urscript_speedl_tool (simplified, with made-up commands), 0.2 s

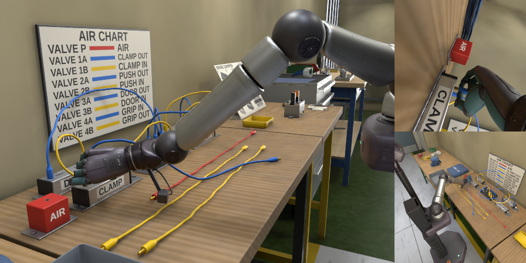R -280 304 782, -73 38 57, -64 -8 -76, 3, tips 16 34 106, 18 58 109, 7 46 62, -10 44 55, -22 42 50. Base. Camera 366, 0 24 97, 100 2 0

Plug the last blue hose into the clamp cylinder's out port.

speedl(in_tool([-0.002, 0.003, -0.001, 0.00, 0.00, 0.00]), a=5)
rq_move(255)
set_thumb([0.001, 0.021, -0.012])
set_index([0.003, -0.017, -0.013])
set_middle([0.000, -0.005, 0.005])
set_ring([0.000, 0.000, 0.000])
set_little([-0.001, 0.000, 0.005])
set_base([0.000, 0.000, 0.00])
